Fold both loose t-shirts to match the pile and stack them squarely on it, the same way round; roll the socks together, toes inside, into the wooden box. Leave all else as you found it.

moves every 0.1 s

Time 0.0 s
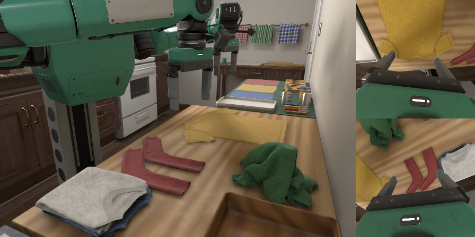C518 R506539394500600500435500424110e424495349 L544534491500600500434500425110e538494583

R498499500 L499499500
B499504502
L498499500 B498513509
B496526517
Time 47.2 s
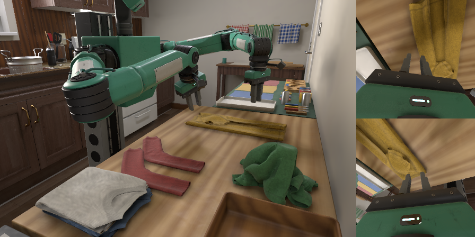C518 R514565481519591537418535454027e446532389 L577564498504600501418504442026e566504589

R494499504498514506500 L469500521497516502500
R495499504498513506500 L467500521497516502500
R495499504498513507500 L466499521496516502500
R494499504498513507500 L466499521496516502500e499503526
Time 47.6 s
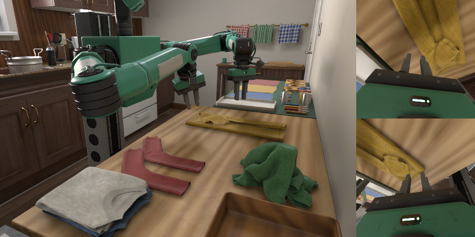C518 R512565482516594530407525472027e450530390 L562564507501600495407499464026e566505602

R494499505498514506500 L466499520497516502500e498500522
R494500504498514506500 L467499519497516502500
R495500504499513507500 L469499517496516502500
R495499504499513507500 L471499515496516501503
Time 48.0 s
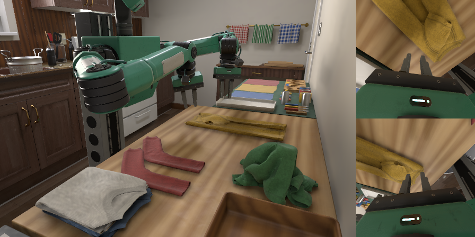C518 R510565484513596525402516489027e454528392 L550564514497599490401496486026e566506612

R496499504499513506500 L474500513497515501500
R496500504499512505505 L477500511498514501503
R496501504499511504500 L479501509498512500500
R496502505499511503504e506495503 L480502507498511499504e499500504
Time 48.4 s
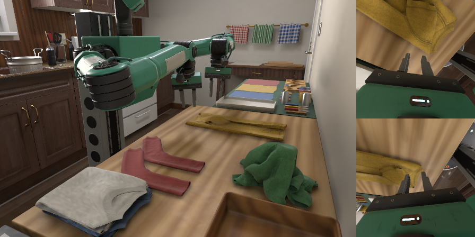C518 R508566485510597521401508510036e458527393 L538565520494599487401496510036e565509617

R496503505499511503500 L480503506499511499500
R497503505499510502503 L482504504499510499503
R498504505499509502500 L483506503499510499500
R498505505500509502503 L484506502499509500503
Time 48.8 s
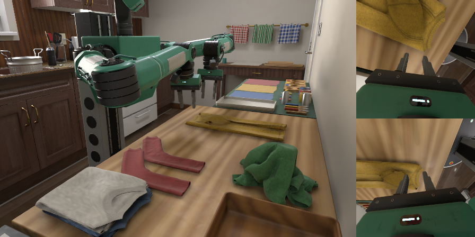C518 R507567487509598518403504525042e461525395 L531567522494599486403497525042e565509618

R497505506500509502500 L485506501498508500500
R497504506499508502500 L486506501498508499500
R498504505499507502500 L488506500499508499500
R499504504500507502504 L489505500499507499504
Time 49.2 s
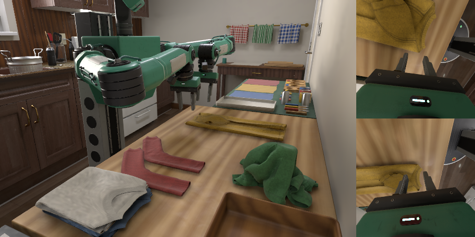C518 R507569490508598517407502536042e463526396 L526570522493599485407499536042e566511616

R499504504500506502500 L490505499499506499500
R499504504500505501500 L492504499500505499500
R499502502500503501500 L495502500500504500500
hold
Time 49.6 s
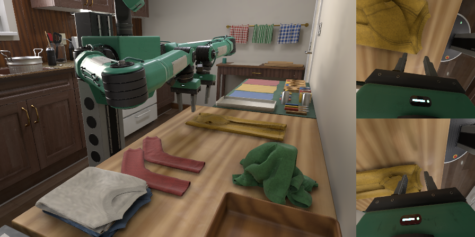C518 R507571491507598516410499543046e465527397 L523572521492599485410500544046e566512614

hold
hold
hold
L499499499
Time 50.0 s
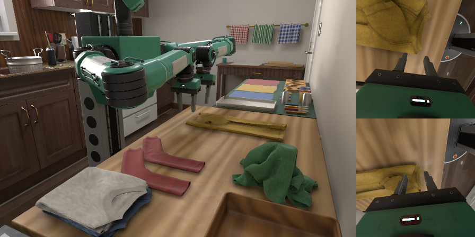C518 R507571491507598516410499543046e465527397 L523572521492599485410500543046e566512614

hold
hold
hold
R499501500 L499501500
